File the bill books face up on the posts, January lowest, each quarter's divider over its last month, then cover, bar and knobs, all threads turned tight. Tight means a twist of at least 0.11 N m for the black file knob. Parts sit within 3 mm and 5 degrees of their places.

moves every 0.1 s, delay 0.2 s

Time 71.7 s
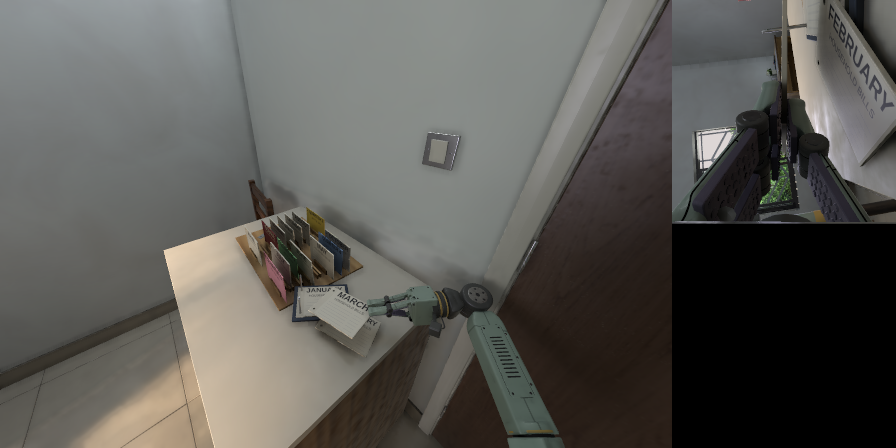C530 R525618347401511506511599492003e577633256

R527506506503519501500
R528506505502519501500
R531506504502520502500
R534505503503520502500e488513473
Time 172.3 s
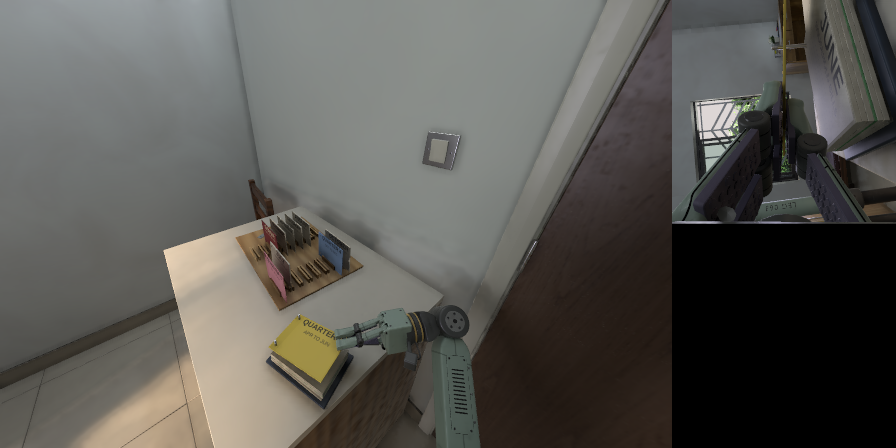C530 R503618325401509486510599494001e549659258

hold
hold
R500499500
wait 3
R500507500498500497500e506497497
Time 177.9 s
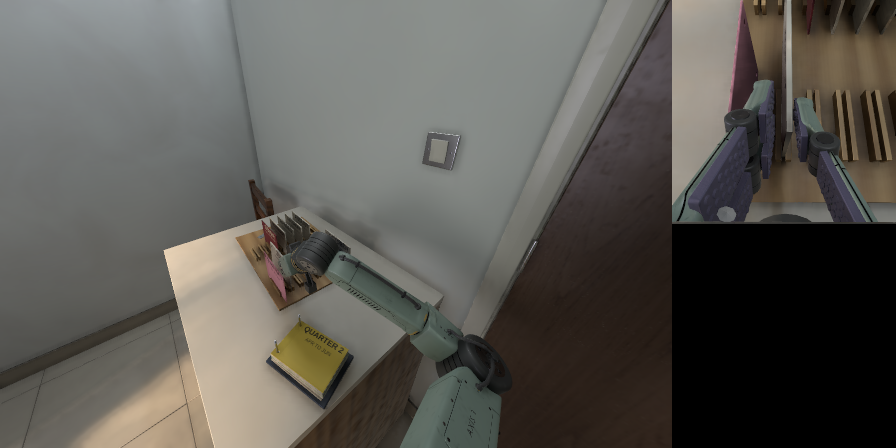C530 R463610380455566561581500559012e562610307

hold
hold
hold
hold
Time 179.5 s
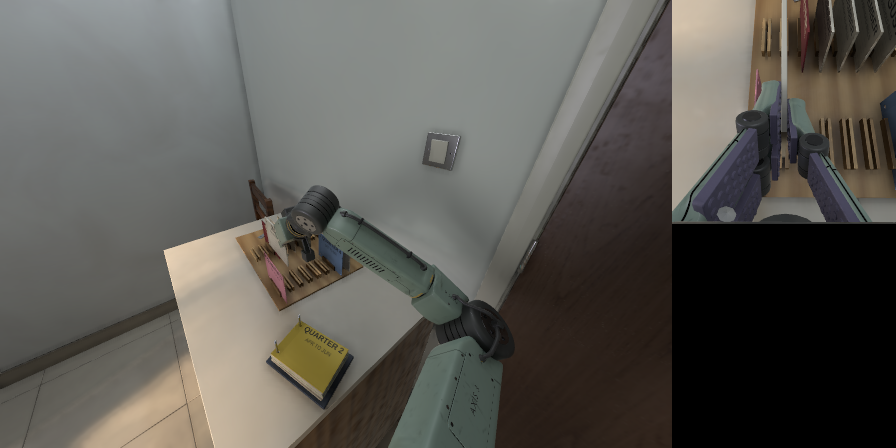C530 R463581380456566561581500559003e560589314

hold
hold
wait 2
R500501500
R500501501
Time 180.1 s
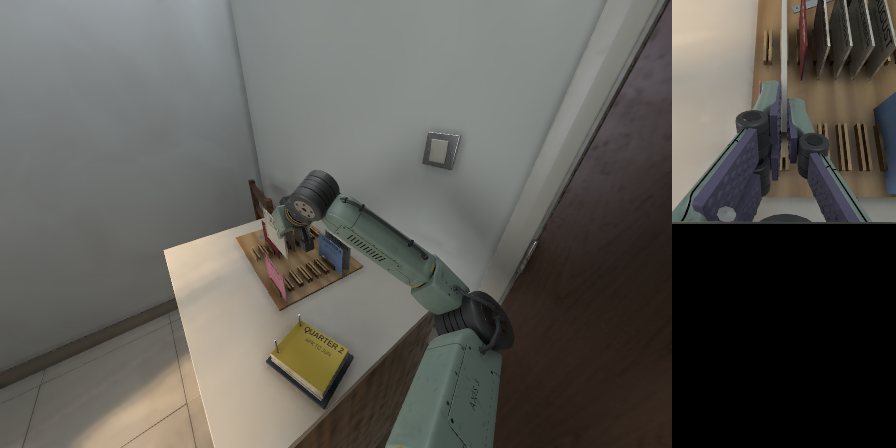C530 R463578380455566561581500559003e560588314

hold
R500500500
hold
hold
R502496498494499505500
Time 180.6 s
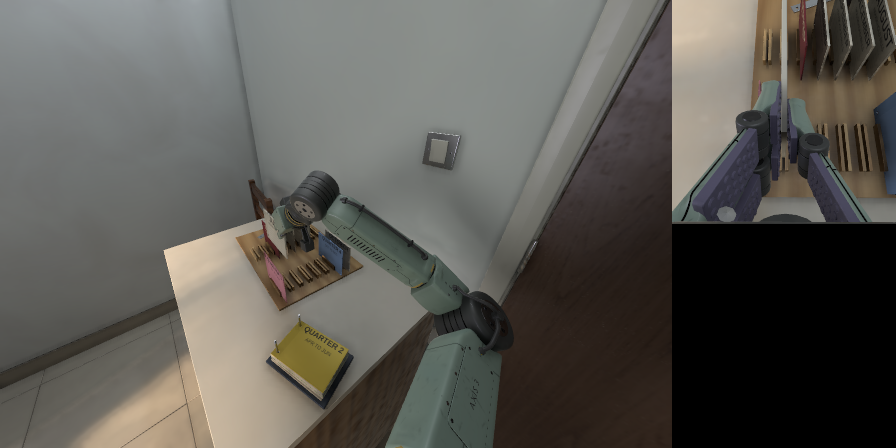C530 R463579380455566561581500559003e560588314

R504492494488498510500
R507491490486497512500
R510494486486497512500
R514496481486497512500
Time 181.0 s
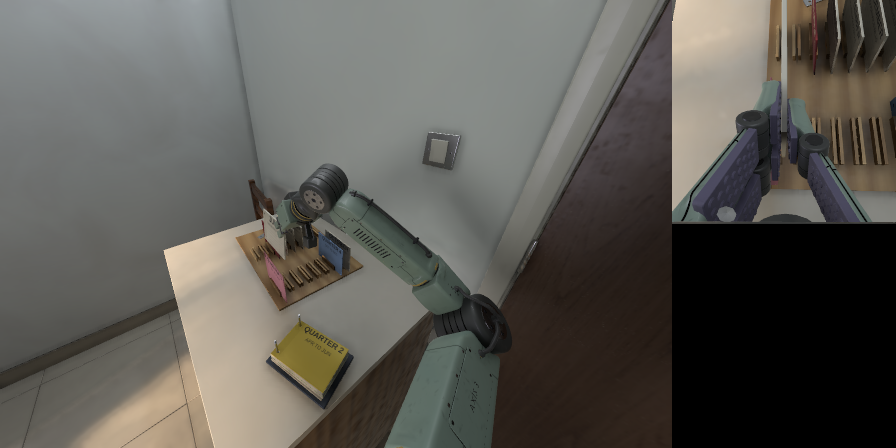C530 R465576377445568549578520560003e560590314

R516499478485498512500
R519502475485498512500e513521484
R521504472485497512500
R523507470485497513500
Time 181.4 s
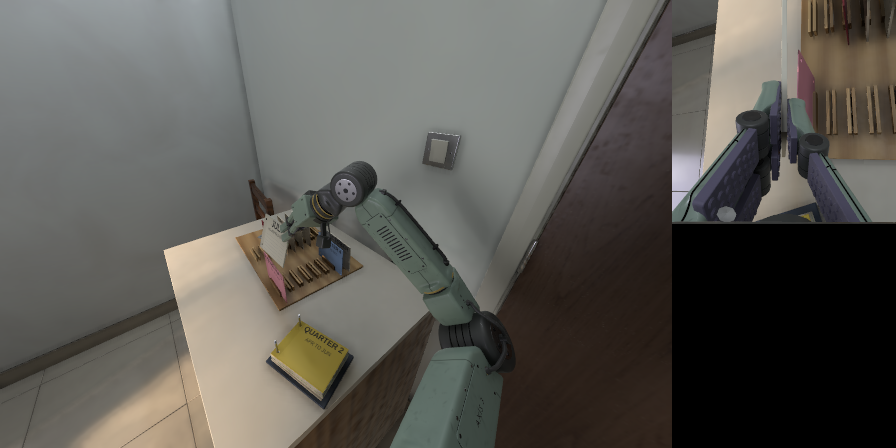C530 R472576368432565533570545555003e564598310

R524509468485497513500
R525512467485497512500
R525514466485497511500
R525516467485497512500e506535469
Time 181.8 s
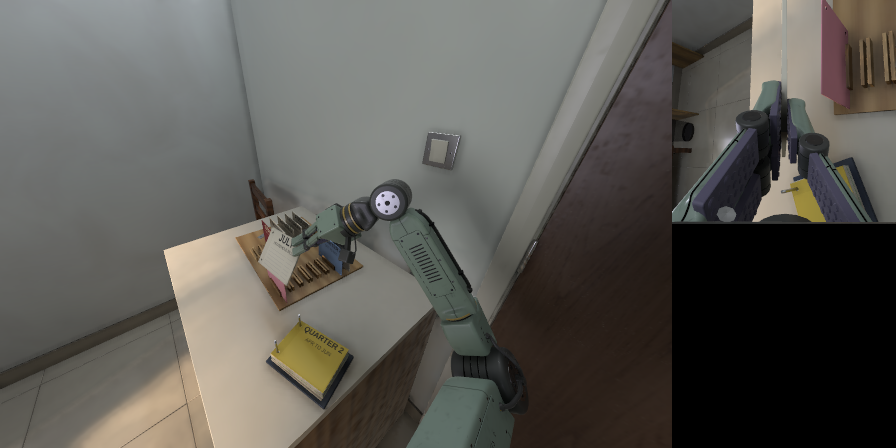C530 R481579356421558519559566547003e568612300

R525518467485497512500
R525520467485497512500
R523521469485497512500
R522523471485497512500
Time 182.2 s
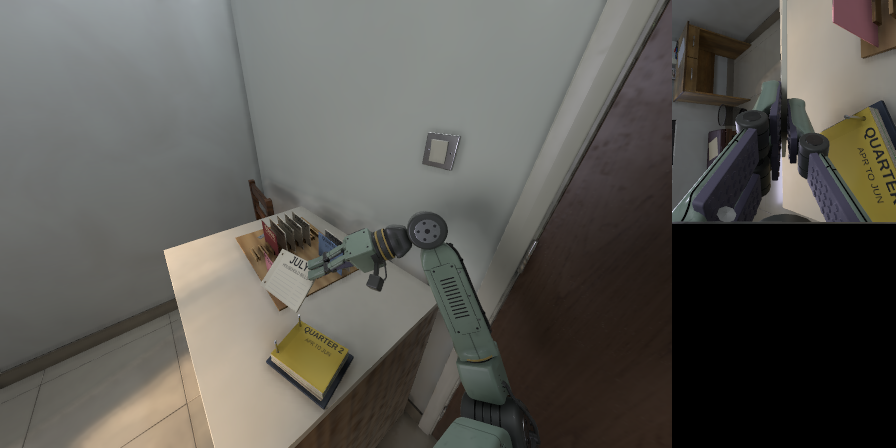C530 R491586342411546505545583533003e569628287

R519525474485496512500
R517526477485496512500
R515528480485497512500
R511530485485497511500
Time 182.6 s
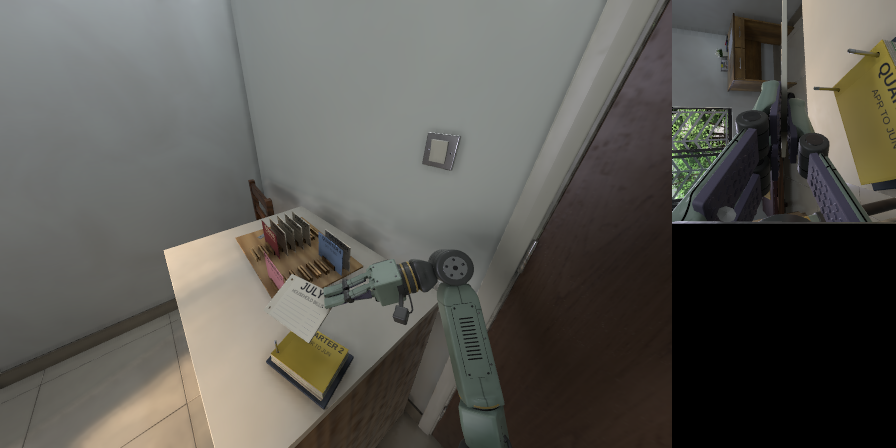C530 R500597330404526492525596513003e563644273

R508530489486497511500
R504528494489497509500e478521483
R502524497493498506500
R500515499496499502500
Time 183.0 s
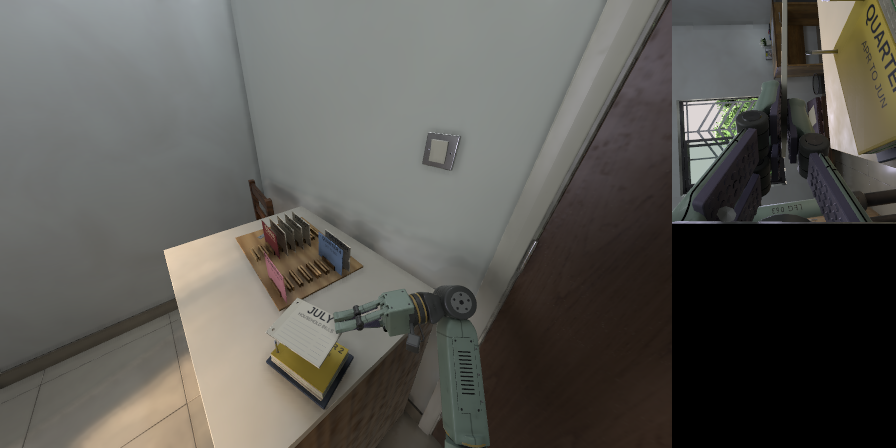C530 R503609326401509485509599496003e552656264

hold
hold
hold
hold
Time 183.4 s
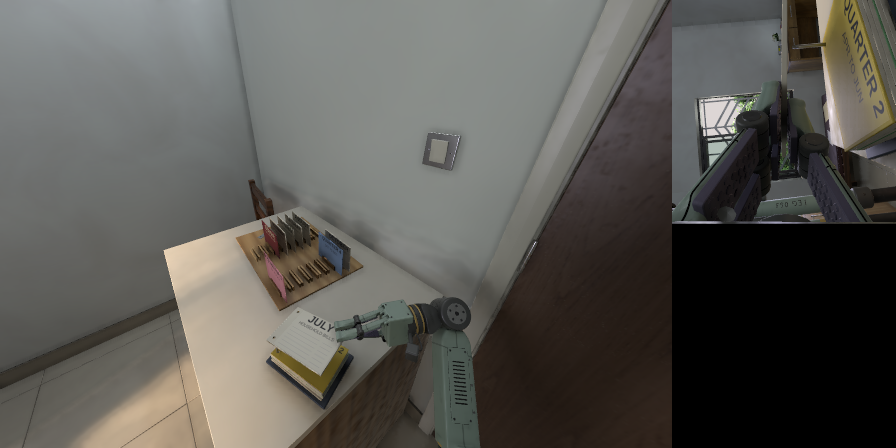C530 R503611326402508485509599494003e549658262

R501502500501501500500
R501505500
R500507500
R500508500
R500512500500500499500e500501494
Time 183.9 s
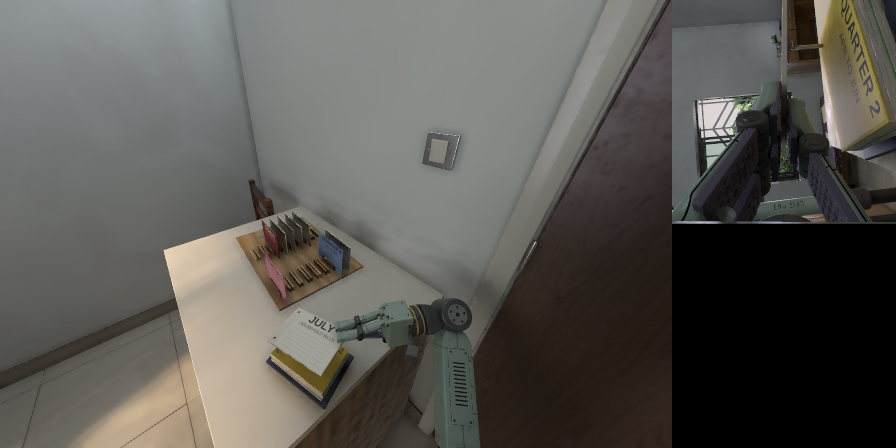C530 R503613326401508486509599495003e548659262

R500514500499500498500e505499491
R500510500e505499494
hold
hold
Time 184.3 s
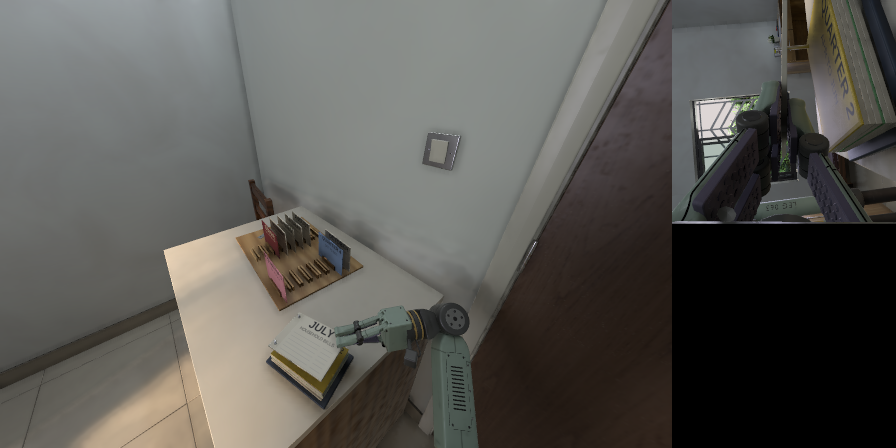C530 R503618326402509485510599494003e549659259

hold
hold
R499505501498500498500e503498498
R499510501497500496510e506497496
R500509501498501496508
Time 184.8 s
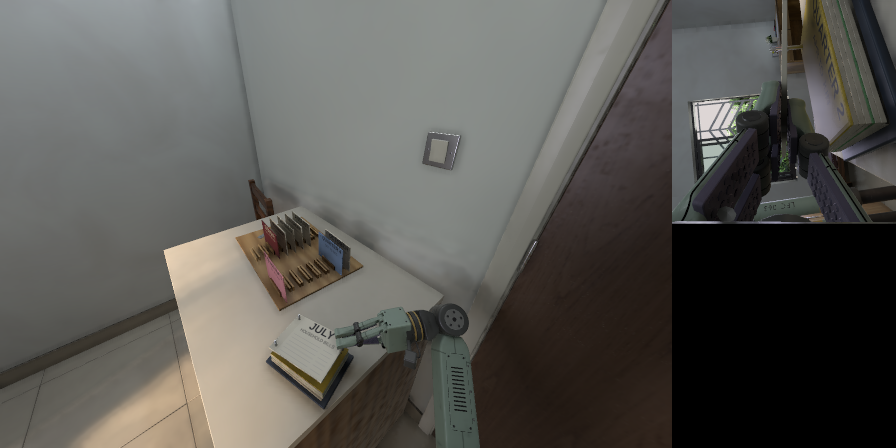C530 R503619326402511485512599493003e549659259

hold
hold
R501499500
R508498501e511493498
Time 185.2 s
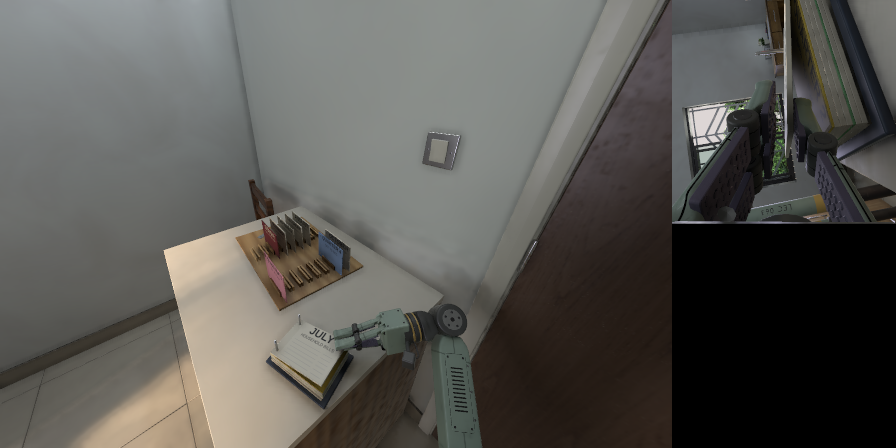C530 R503621326402514486515598491014e550658258

R516497502e520487496
R525495503e527481496
R528492506e531476498
R520485514503500497500e531472508
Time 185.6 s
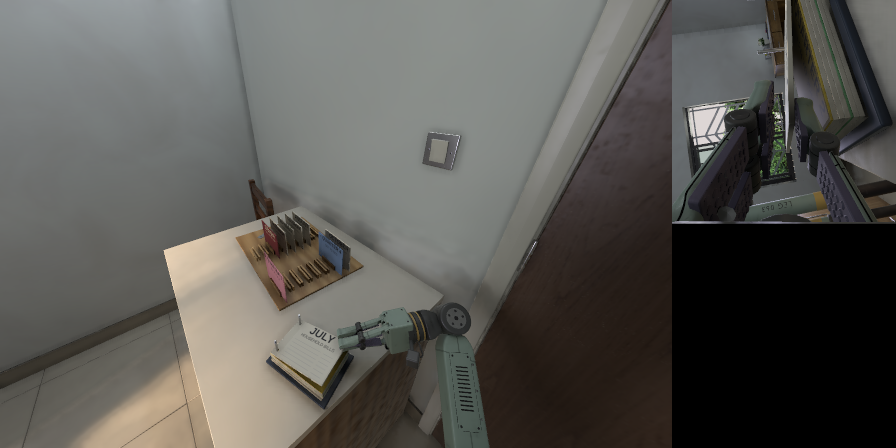C530 R507620327402514486515598491014e557654257

R507478524507501494500e526471521
R494476534512501491500e521469532
R487477542514502489500e517467538
R483478547515502488500e513465541
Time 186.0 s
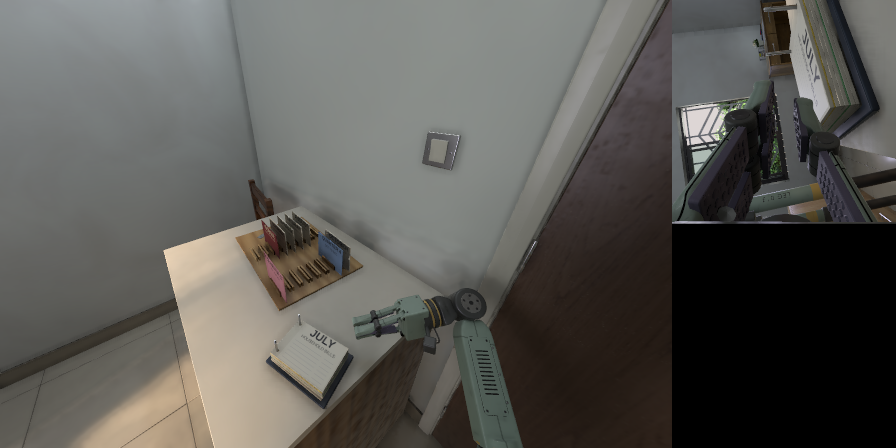C530 R514613334403520487521598497014e569641264

R482479548516503488500e509464541
R481480549516503488500e505464539
R482481549516503488500e501464538
R483482549516503488500e498464537
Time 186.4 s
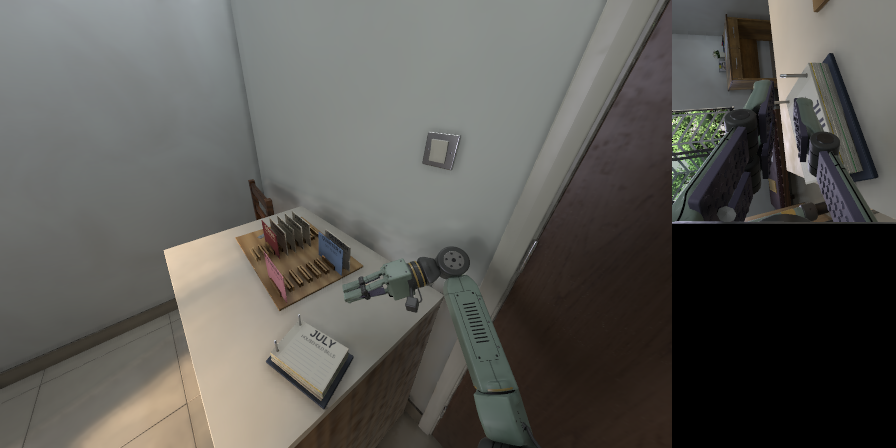C530 R507604353408539496537591518014e573626281

R483483550516503488500e493468536
R483485549516503489500e488473535
R482487550516503488500
R483489549516503488500
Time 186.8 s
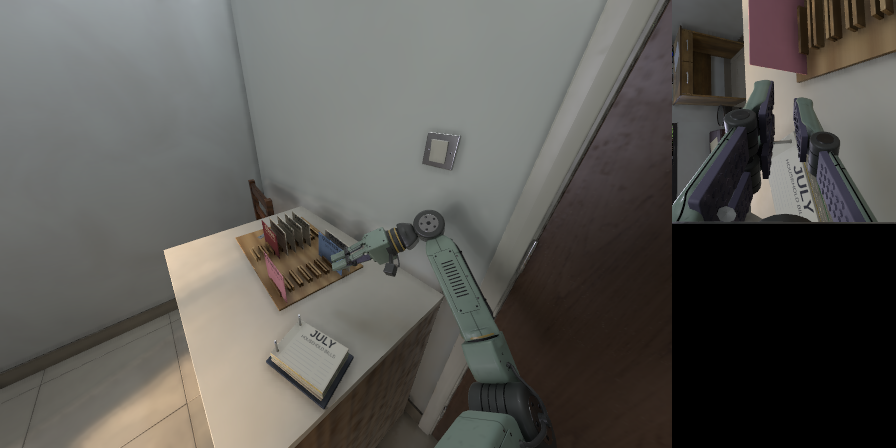C530 R500597373416553508553577535014e570612297

R483490549516503488500
R483492548516503488500
R483495546516503488500e485477520
R484498545516503488500e485478518
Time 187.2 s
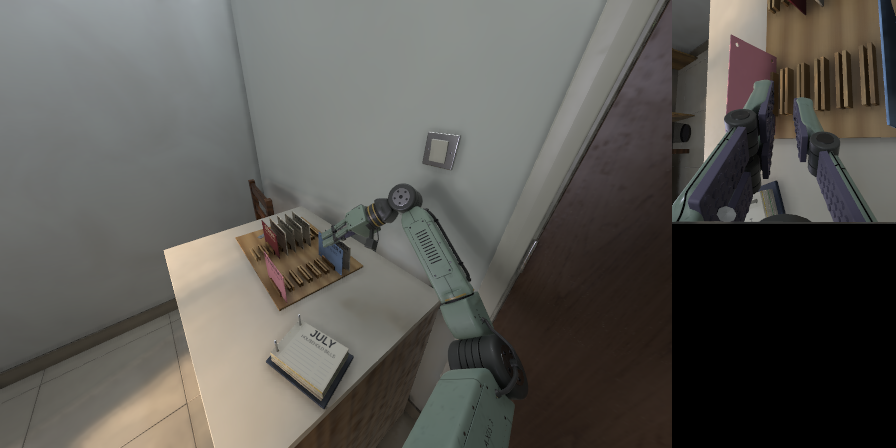C530 R493592394426563523565558549014e563600309

R484500545516503487500
R484503542516503488500
R484505541516503488500
R485508540517503488500
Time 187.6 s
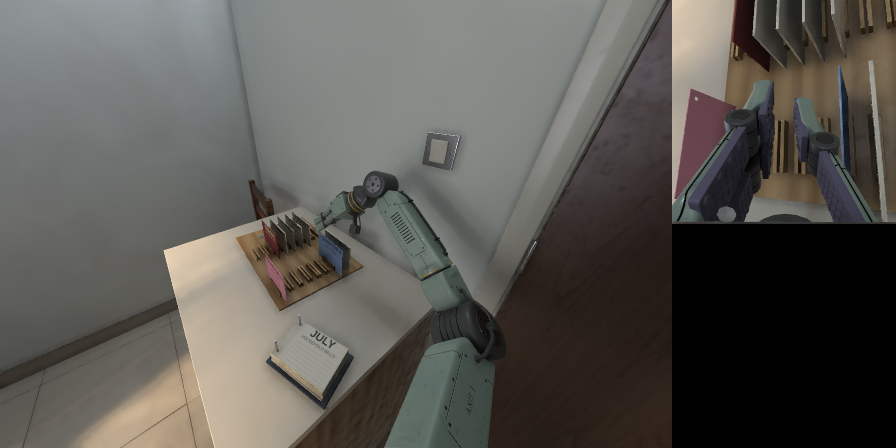C530 R485591414440568541575531558014e556593317

R486511536516503488500
R487516531513502490500e487500508
R488517525510502492500e489502506
R493512515506502495500e494502503
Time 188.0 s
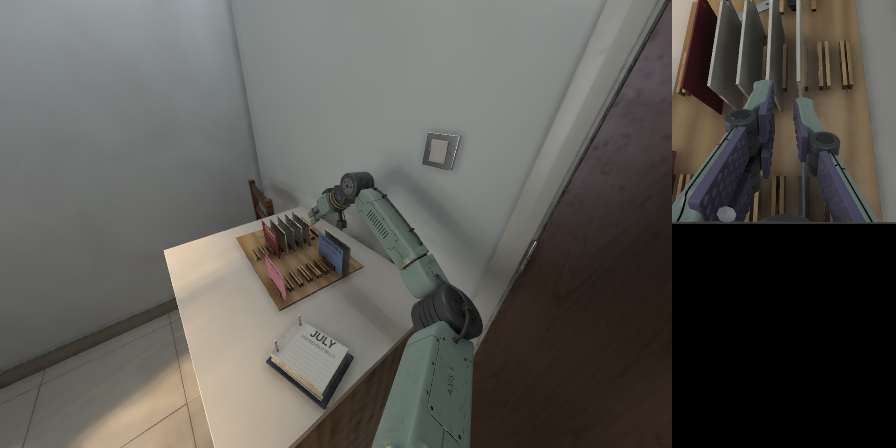C530 R480594428451567556580508559014e549591322

R497506505503501498500
hold
hold
R495514506
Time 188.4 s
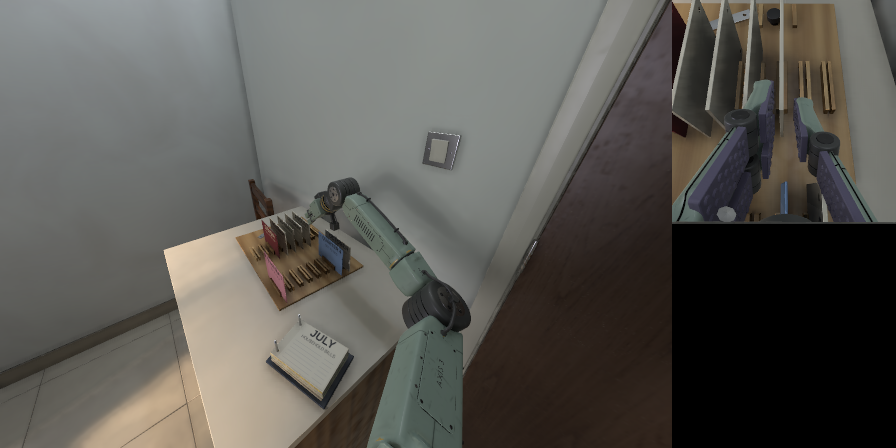C530 R478597433456565562581499558014e548591323

R490525511
R487529513499499501500
R490525513
R492518510500500500500
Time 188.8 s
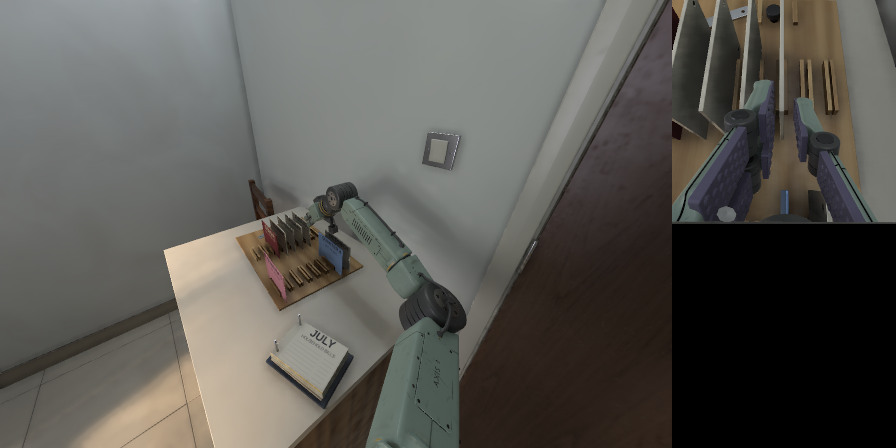C530 R474605436455566561581500559014e544594324

R495512507
R498505503
hold
hold
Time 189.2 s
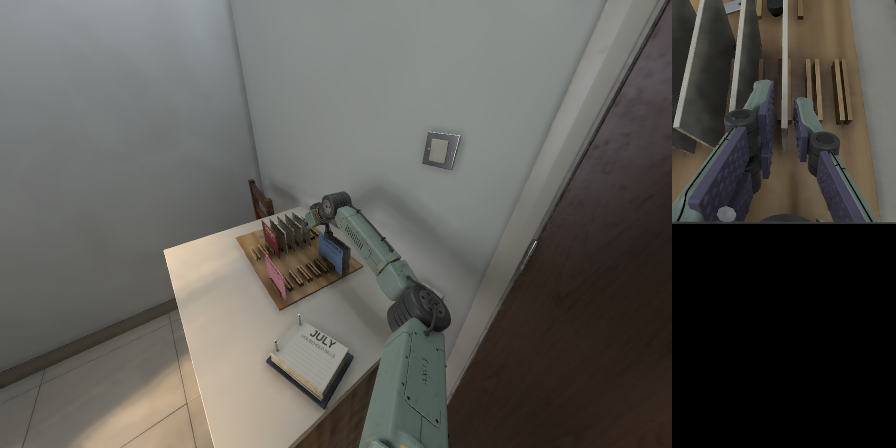C530 R472611439455566561581500559014e540597326

R500500500500500500486
hold
hold
hold
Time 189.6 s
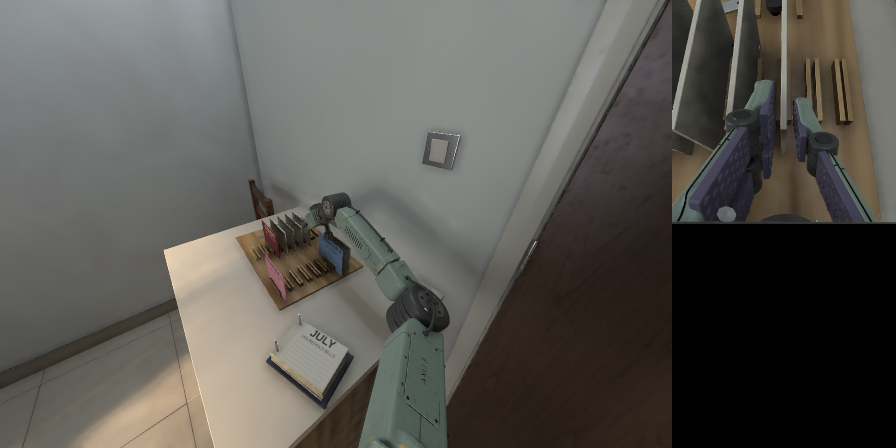C530 R472611439455566561581500559007e540597326

hold
hold
hold
hold
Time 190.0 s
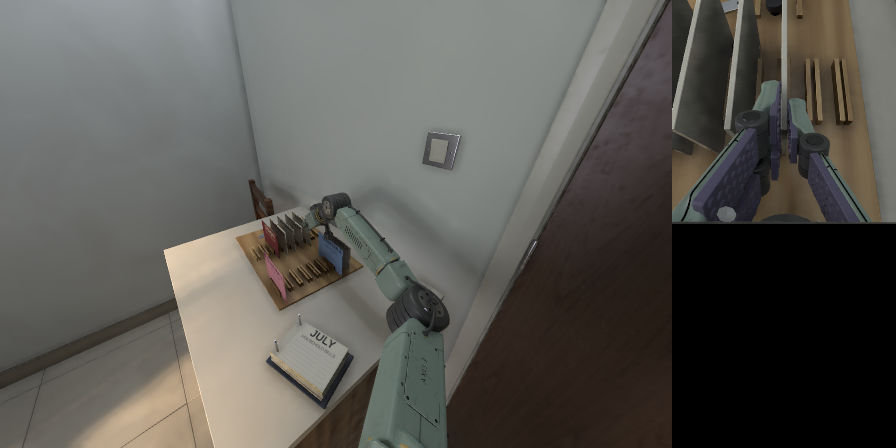C530 R472611439455566561581500559003e540597326

R500496500
R500488500
R500477499e500486502
R500466499e500478502
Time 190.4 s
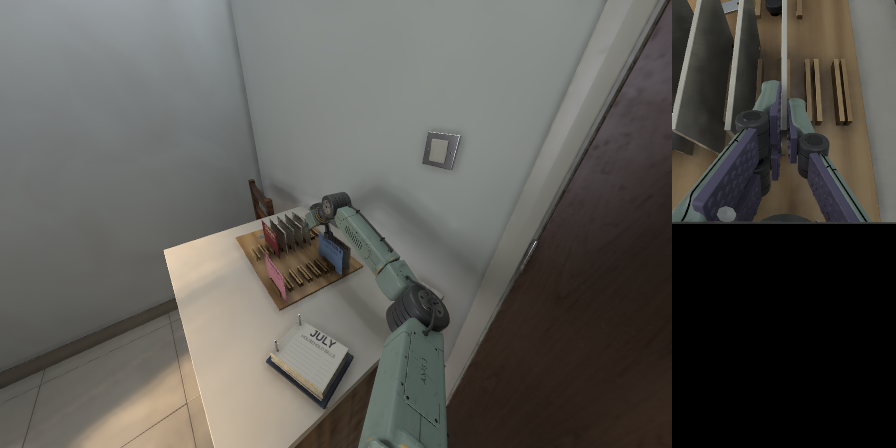C530 R472608439455566561581500559003e540596326

R500458500
R499455500
R500454500
R501453500
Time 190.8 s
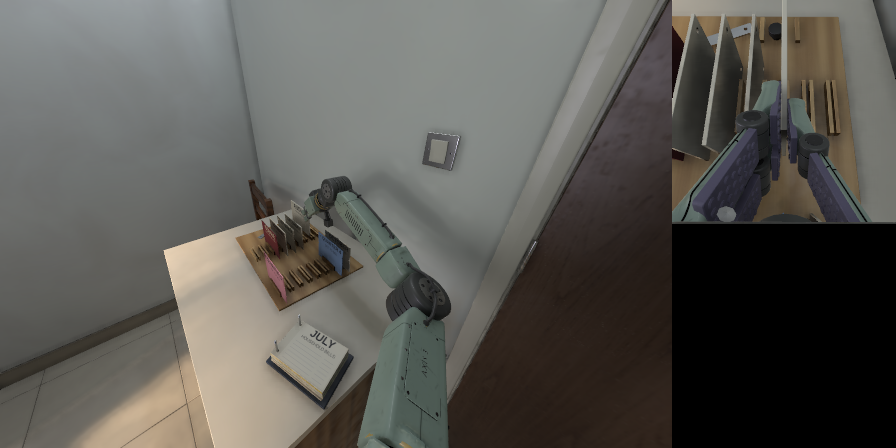C530 R472593439455566561581500559003e539586327

R500464500
R500482500e498486500
hold
hold
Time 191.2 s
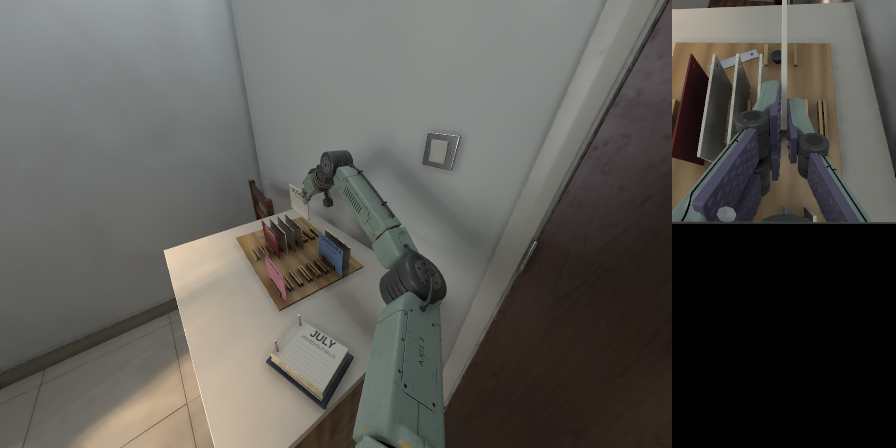C530 R472579439456566561581500559003e536577329

hold
R505498480495499505500
R511496459489498510500
R516494447485497513500
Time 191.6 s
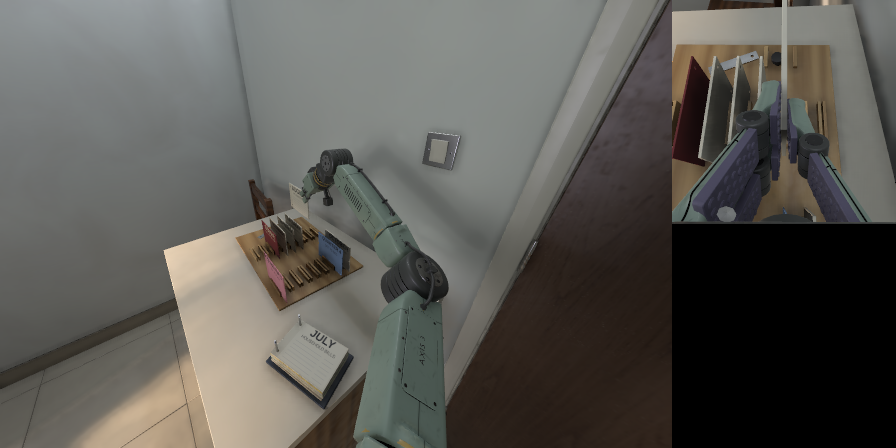C530 R473579436454566559580503559003e538578328

R515496445484496513500e533514483
R514498444484496513500
R515498444484497513500
R515500444484497513500
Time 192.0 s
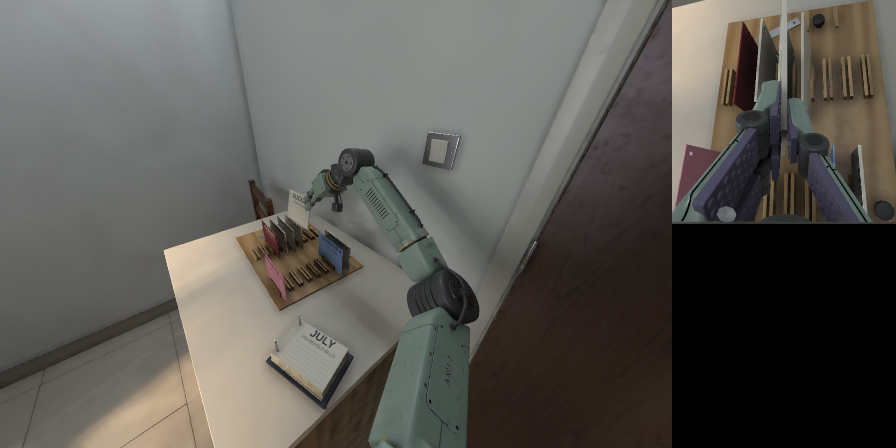C530 R479577414440567544575530559003e552584320

R515502445485497512500e526524477
R515503443485496512500
R516504443485496512500
R515506444484496513500
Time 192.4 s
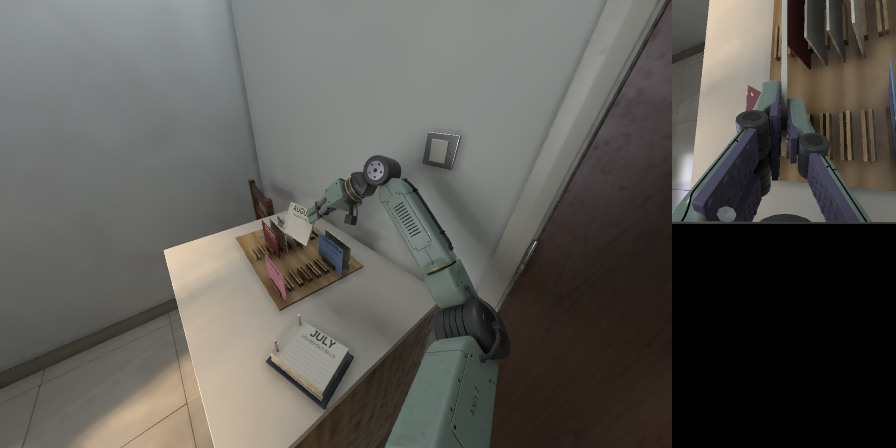C530 R486577388426562526565556552003e563595311

R515509444484497513500e516535472
R515511445484497513500e515535469
R515513445484496513500
R515516447484496513500
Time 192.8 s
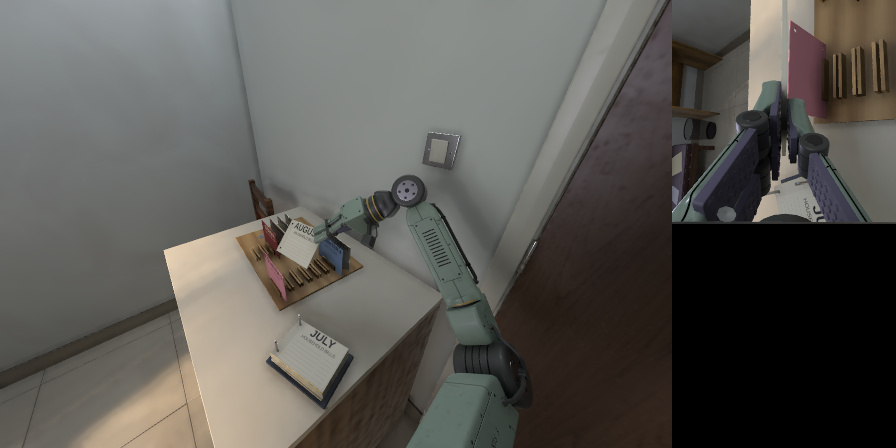C530 R491580369416553513553574541003e570609299

R514518449485496513500
R513521452485496513500e497544463
R512525454484496513500e493544461
R511528457484496513500
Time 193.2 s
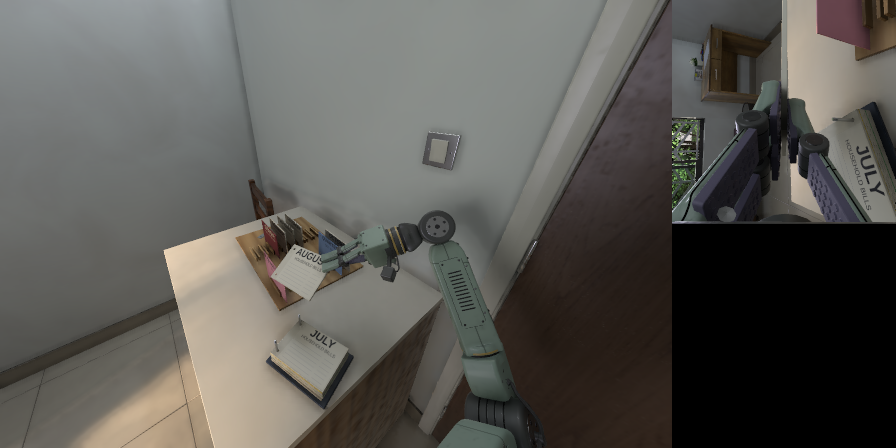C530 R497588348407538499536590526003e570627285

R511531460484496513500
R510535465484496512500
R508538469485497512500
R505535478489497509500
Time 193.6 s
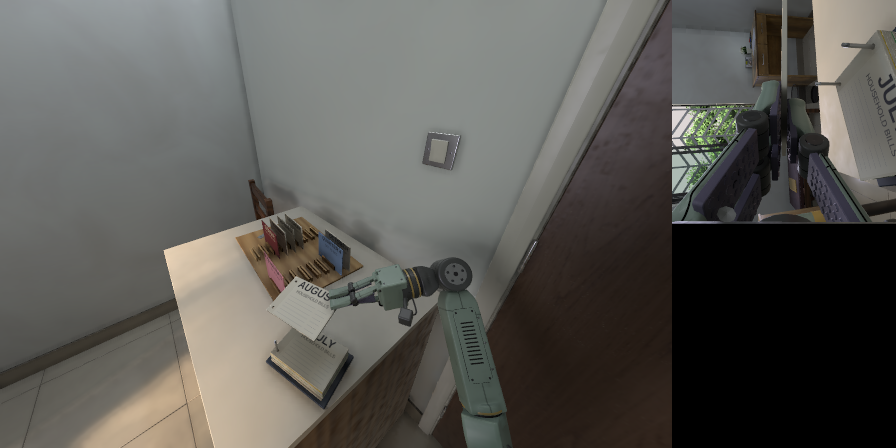C530 R501600332402518489518598506003e562646269

R503528487493498506500
R501516495
R500506498
hold
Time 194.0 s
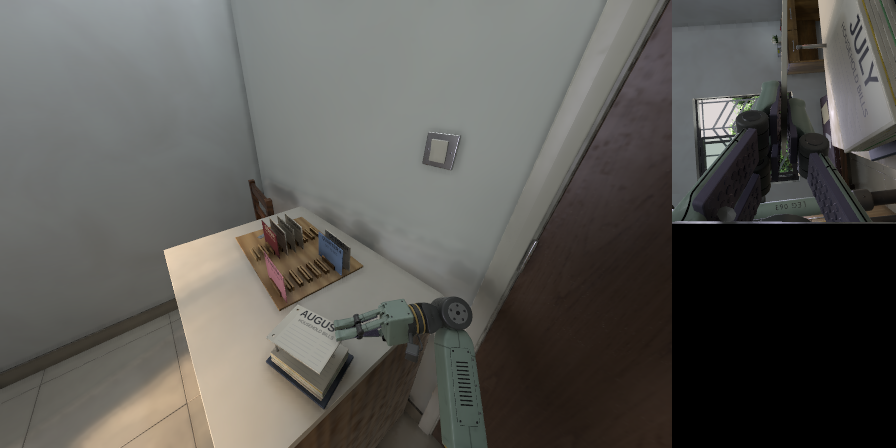C530 R503611325401507485508600495003e551657260

R500500500
hold
R501502501499500500500
R502504501
R501506501
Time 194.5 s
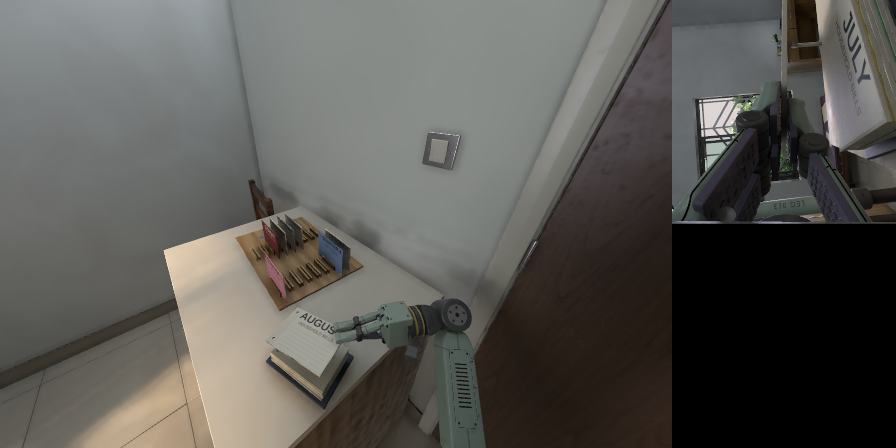C530 R503612325401508485509599494003e551657260

R500508500
R500512500500501499500e497502495
R500514500499500498500
R500509500
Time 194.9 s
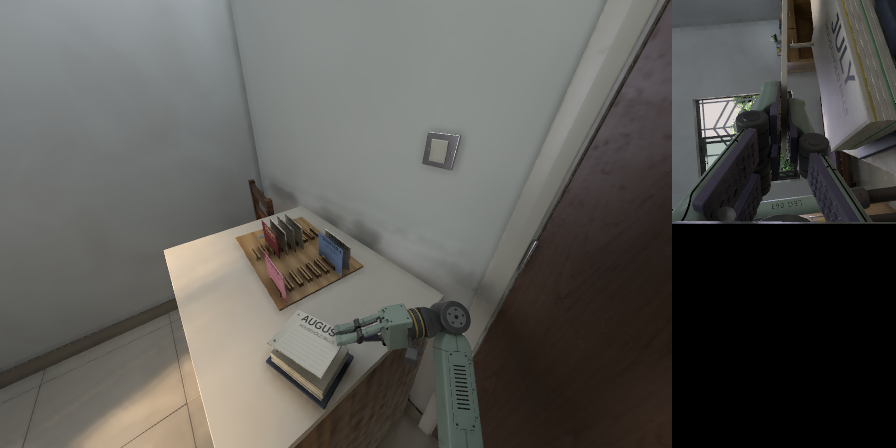C530 R503616325401508486509599494003e550659259

hold
hold
R500500500
R500501500
R500504500499500498500
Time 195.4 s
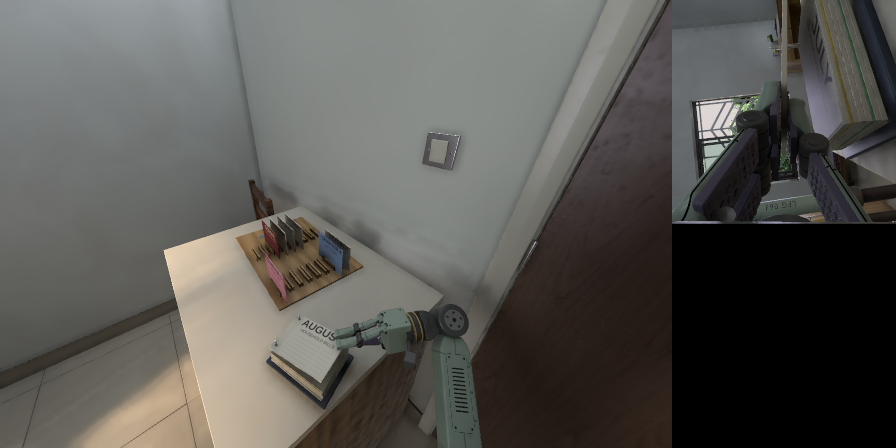C530 R503618325402510485511599493003e550659258

R499506500497501496510e508496497
R499505500497500496508
R500502500499500498500
hold
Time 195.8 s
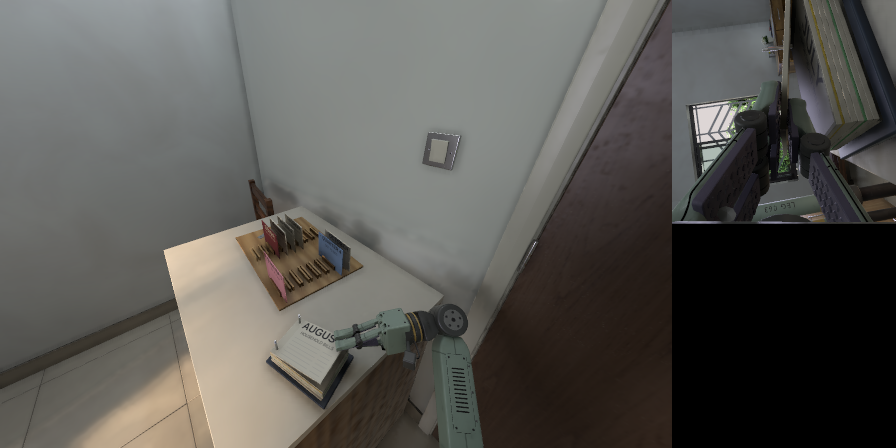C530 R503620325402513485515598490011e552658257

R502499501
R508499502e510493498
R516498503e519487495
R525495503e522484497
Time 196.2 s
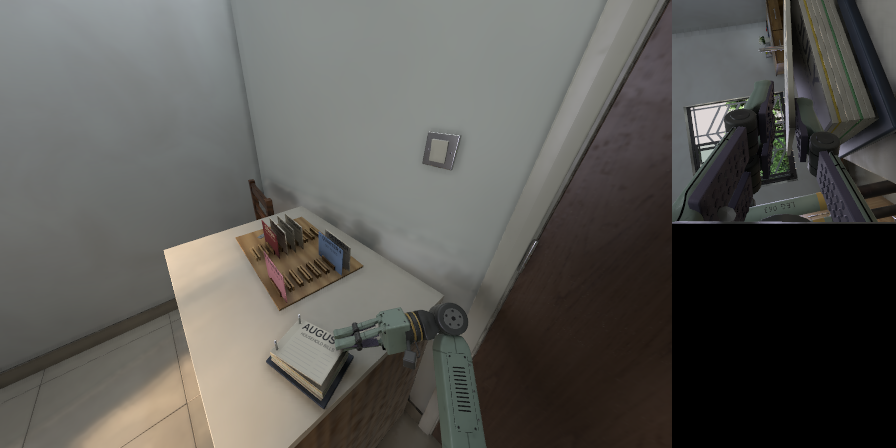C530 R504620326402514485515598490014e554656257

R528492506e520484502
R518487514504500497500
R502484524508501494500
R488484534512502491500
